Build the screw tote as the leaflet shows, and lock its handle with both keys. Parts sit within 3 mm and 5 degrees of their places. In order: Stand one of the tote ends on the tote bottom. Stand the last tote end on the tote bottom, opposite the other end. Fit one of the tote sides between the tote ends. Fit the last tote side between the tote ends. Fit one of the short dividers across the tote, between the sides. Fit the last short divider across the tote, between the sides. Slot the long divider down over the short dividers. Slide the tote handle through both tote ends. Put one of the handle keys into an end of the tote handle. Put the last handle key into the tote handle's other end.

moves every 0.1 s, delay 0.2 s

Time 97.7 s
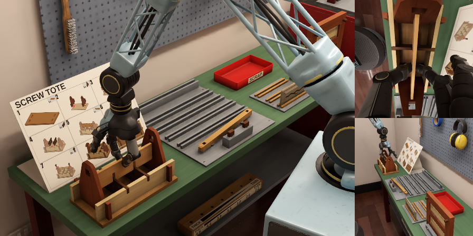C533 R459737560496600504429494571001t500486675i530598675m500510677r470595676e518573524

R500505500
R500506500
R500506500
R500505500
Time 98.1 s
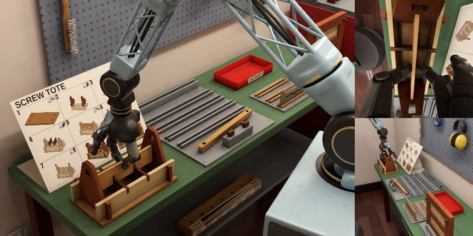C533 R459739560496600504430494571001t500486675i530598675m500510677r470595676e517574524

R500505500
R500505500
R500506500
R500506500
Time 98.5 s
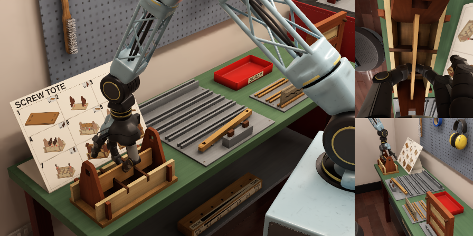C533 R459742560496600504430494571001t500486675i530598675m500510677r470595676e515576525

R501506500
R501505500
R500505500
R500505500
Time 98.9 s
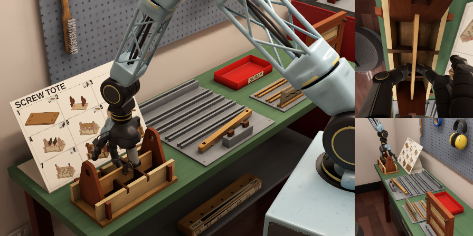C533 R459745560496600504430494571001t500486675i530598675m500510677r470595676e514578526

R500505500
R500505500
R500505500
R500506500
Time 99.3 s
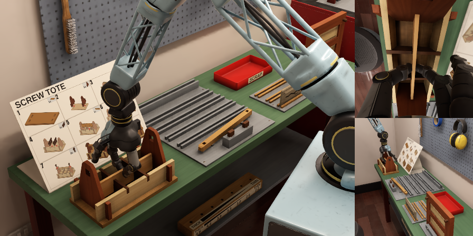C533 R459747560496600504430494571001t500486675i530598675m500510677r470595676e513579526

R500506500
R500505500
hold
hold
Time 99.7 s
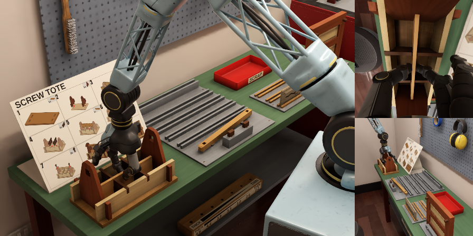C533 R459750560496600504430494571001t500486675i530598675m500510677r470595676e512581527

Rt500512495m500481491
Rt500499500m500499500
Rm500501500
hold
R501500500t500499500
Rm500500499
R500498500t500495500i500502499m500504500r500502499
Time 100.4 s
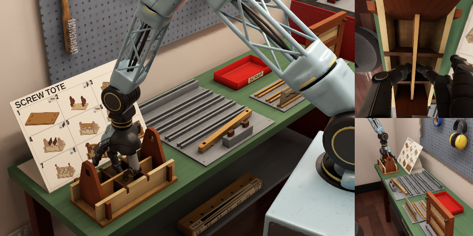C533 R459750560496600504430494571005t500484675i530598675m500513678r470595676e511581527

R500495500t500491500i500514492m500509500r500515492
R500486500i500515491r500520489
R500476500t500496500i500513491m500505500r500520488
R500464500i500507495r500515489
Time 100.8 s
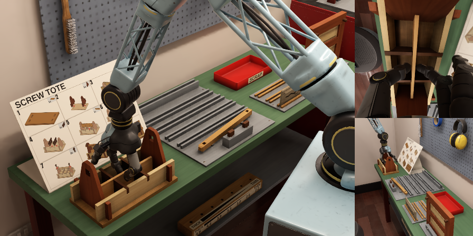C533 R459749560496600504430494571016t500479675i530606672m500518678r470603672e512580527

R500454500t500501501i500514489r500509492
R502448502
R506447505t500497500i500509492m500503500r500505496
R514451513499499499500t500497500i500505496r500505496
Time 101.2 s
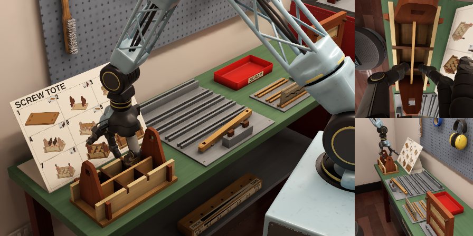C533 R459728560495600505429493571021t500476676i530620661m500521678r470619662e523567521

R522459521i500504496
R531476530499499499500r500504496
R537492535499499499500i500502498
R539505537499499499500
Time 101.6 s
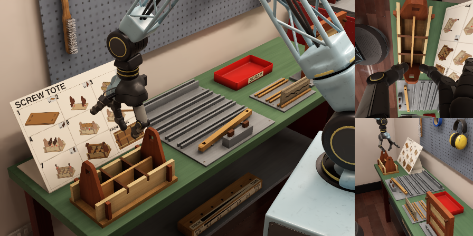C533 R468711569496600504428494570027t500474676i530624657m500524678r470623659e536558521

R539511538
R539515537500499499500
R539516536500499499500
R539516536500499499500
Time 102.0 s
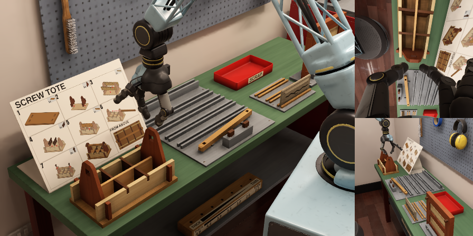C533 R485715585497600503427496568027t500474676i530625657m500524678r470624657e543558531

R539515536500499500500
R538515536499499500500
R538515536499499499500e518511530
R538516536500499499500
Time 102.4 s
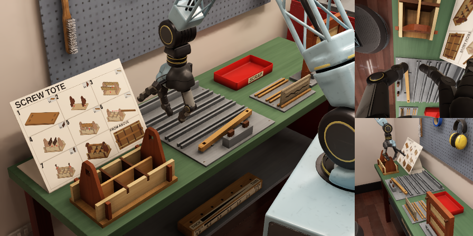C533 R502722601497600502426497567027t500474676i530625657m500524678r470624657e549562543

R539516536
R539515536500499500500
R538515536500498499500
R538515536
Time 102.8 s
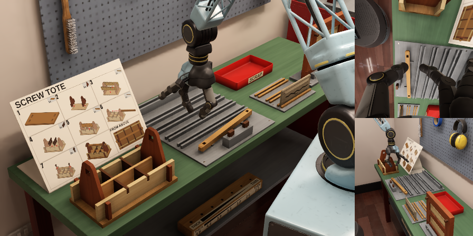C533 R517728615498600501425498566027t500474676i530625657m500524678r470624657e555566553

R538515536500499499500
R539515536500499500500
R539516536500499500500
R538515536500499499500
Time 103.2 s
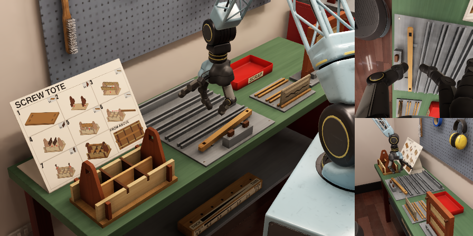C533 R536736634499600500423499564027t500474676i530625657m500524678r470624657e566575568

R536515534500499499500
R530518527
R522520520501499500500
R510517510
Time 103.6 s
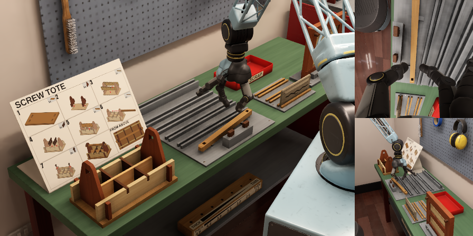C533 R550742647500600499423500563027t500474676i530625657m500524678r470624657e572582576

R502513503
R500507499
R500504499
hold
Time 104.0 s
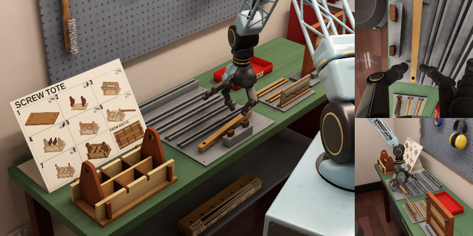C533 R554749651500600500422500563027t500474676i530625657m500524678r470624657e575589581

hold
hold
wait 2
R500505500
R501511499
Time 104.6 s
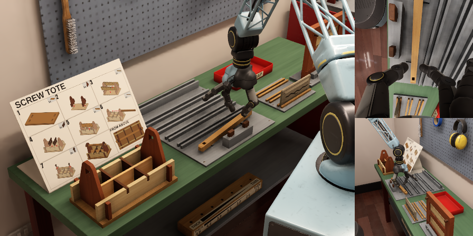C533 R554749651500600500422500563027t500474676i530625657m500524678r470624657e575589581

R501516500
R500516500
R500514500
R499509500t500501500m500499500
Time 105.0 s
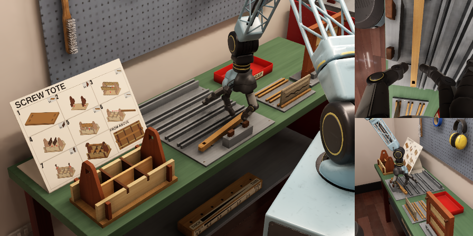C533 R554754651500600500422500563027t500474676i530625657m500524678r470624657e575592583

R500505500t500505500m500496500
hold
R500501500t500505500m500496500
Rt500505500m500495500
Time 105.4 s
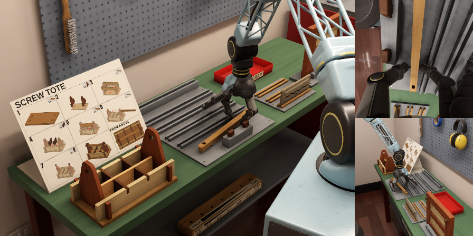C533 R554758651500600500422500563023t500476676i530625657m500522678r470624657e574595585

Rt500505500
Rt500504499i500499501m500494498r500500501
Rt500512495i500494505m500480491r500495505
Rt500521490i500493506m500467483r500493506
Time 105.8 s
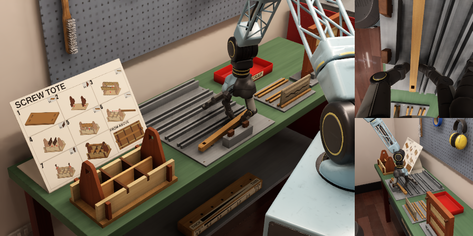C533 R554758651500600500422500563017t500480676i530625657m500520679r470625657e574595585

Rt500524488i500493506m500464480r500491508
Ri500492506m500463481r500492507
Ri500492506r500492506
Ri500492506r500493505
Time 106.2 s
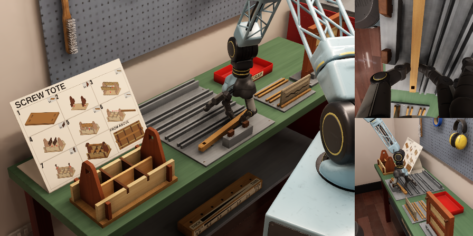C533 R554758651500600500422500563013t500482675i530618663m500518677r470617663e574595585

R500498499i500492505r500495504
R500490499i500492505
R500481500i500492504
R498469498i500492504
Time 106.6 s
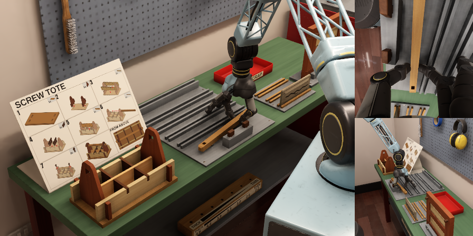C533 R554758650500600500422500563013t500482675i530608670m500518677r470608671e574595585

R494460495499501500500i500493504r500499500
R484460486499502501500i500493503r500499501
R473466479499504502500r500498501
R466473473499505502500r500496502
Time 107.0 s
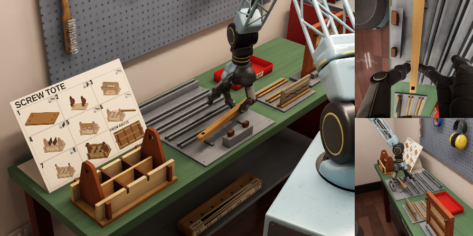C533 R551741648499600500423499564013t500482675i530598675m500518677r470607671e574583577

R464479471499505502500r500498501
R466484471499504502500r500497502
R469488474499503502500r500496502
R474492477499502501500r500497502
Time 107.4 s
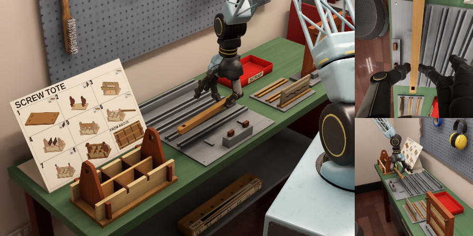C533 R538733637497600500427497569013t500482675i530595676m500518677r470604672e570576569

R478496480
R484499485r500499500
R491500491499500501500r500500499
R496500496
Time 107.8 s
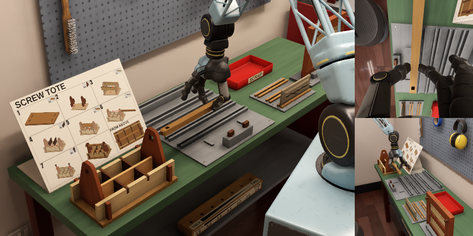C533 R526730627496600500429497570013t500482675i530595676m500518677r470601674e563571562

R499499498r500497501
Rr500495502
Rr500494503
R500500500
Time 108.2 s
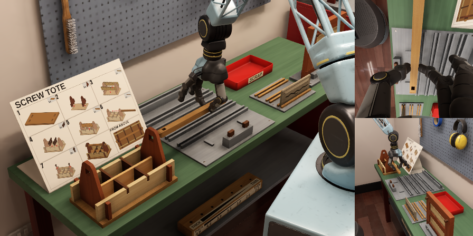C533 R525730625495600499429497571013t500482675i530595676m500518677r470600674e563570562

hold
hold
hold
R498500499
R496500497
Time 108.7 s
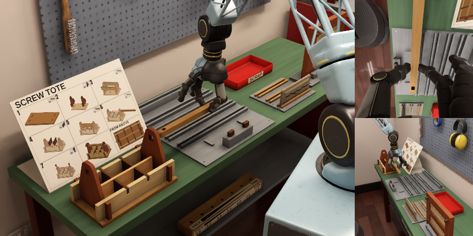C533 R525730625495600499429497571013t500482675i530595676m500518677r470595676e563570562

R495500496500500499500
R495499497
R495499497
R496500496
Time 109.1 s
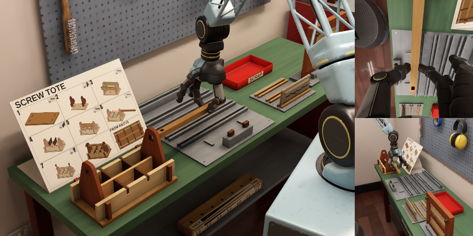C533 R523730624496600499429498571013t500482675i530595676m500518677r470595676e562570561

R496500496
R496500496
R496499496
R497499496
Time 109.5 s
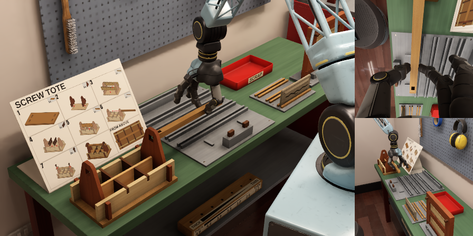C533 R521730622496600499429498571013t500482675i530595676m500518677r470595676e560570560

R496500495
hold
hold
R500499500
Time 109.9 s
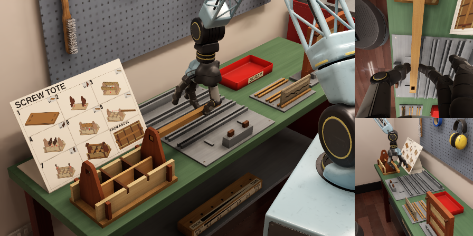C533 R520730621496600499429498571013t500482675i530595676m500518677r470595676e559570559

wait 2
R495500495
R488500488
R482499483
R481499481
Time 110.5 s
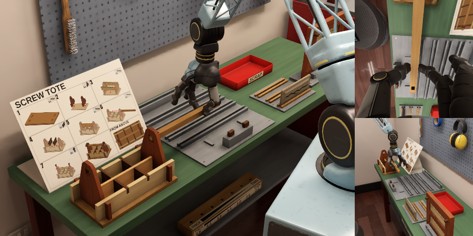C533 R519730620496600499429498571013t500482675i530595676m500518677r470595676e558570559

R481499480
R481500481
R480500481
R480500481
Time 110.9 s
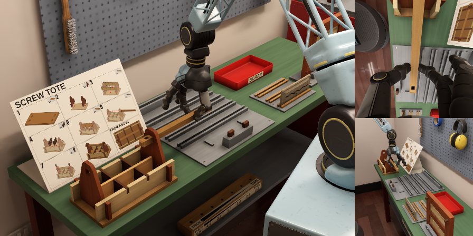C533 R510730611496600499429498571013t500482675i530595676m500518677r470595676e552568554

R481499481
R481499480
R481500480
R481500481
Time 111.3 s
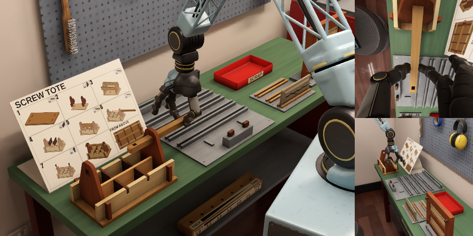C533 R501730603496600499429498571013t500482675i530595676m500518677r470595676e547567549

R484500485
R489499490
R494499494
R497500497
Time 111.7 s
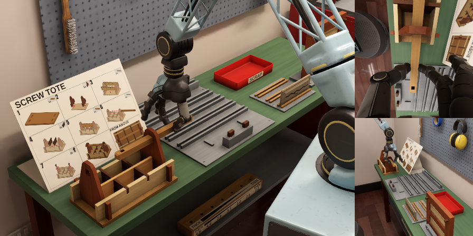C533 R494730595496600499429498570013t500482675i530595676m500518677r470595676e543567545

hold
R499500500
hold
hold
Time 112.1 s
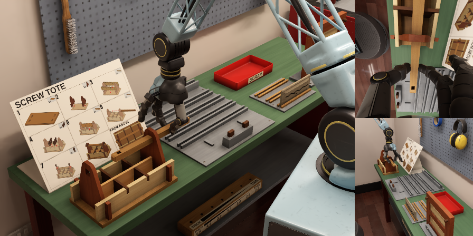C533 R493730594496600499429498571013t500482675i530595676m500518677r470595676e542567545

R499499499
R498499498
R498499497
R499500498501500499500
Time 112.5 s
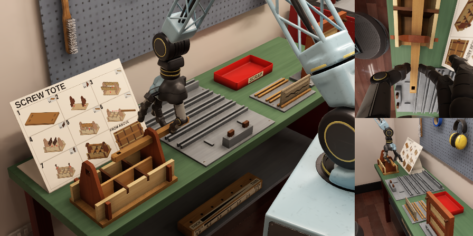C533 R492730593496600499429498570013t500482675i530595676m500518677r470595676e542567545

hold
hold
hold
hold
